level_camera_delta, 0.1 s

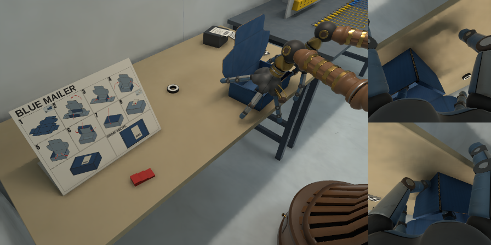R 463 727 1092, -37 92 15, -83 -25 -50, 5, tips 0 -8 176, 115 0 177, 0 17 175, -115 0 177. L 272 719 904, -40 91 12, -42 -7 -90, 165, tips 0 95 179, 146 0 158, 4 -90 180, -146 0 158. Base. Camera 748, -1 68 74, 100 1 0

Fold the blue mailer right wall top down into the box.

R483497506500500500495t500522484i500500500m498479487r500500500 L485507505495499503508t500500500i499500500m499492499r500500500 B500500500
